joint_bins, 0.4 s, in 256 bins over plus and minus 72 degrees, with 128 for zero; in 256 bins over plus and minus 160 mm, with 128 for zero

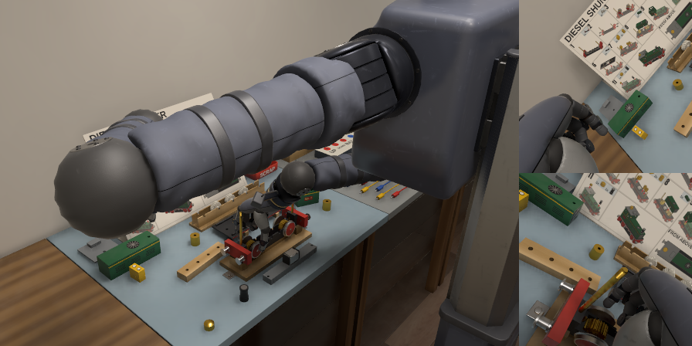R joints 17 11 -67 98 -13 -77 74, 401 47 63, 0 11 -99, 100 -3 0, 35, tips 15 12 124, 15 81 126, 6 43 73, -10 40 63, -21 39 58. L joints 60 83 -80 127 53 -45 37, 440 299 261, 0 0 -100, -94 34 0, 34, tips 15 -13 125, 15 -80 125, 6 -44 74, -10 -40 66, -21 -39 59. Torso joints 819. Base. Camera -257 766 774, 58 -66 -48, -75 -66 0

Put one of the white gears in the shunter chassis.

137 130 134 132 139 121 120 75 128 135 128 128 122 128 128 128 129 128 128 130 128 128 129 128 128 128 128 128 128 128 92 128 128 128 128 128 128 128 128 128 128 128 128 128 128 128 128 128 128 128
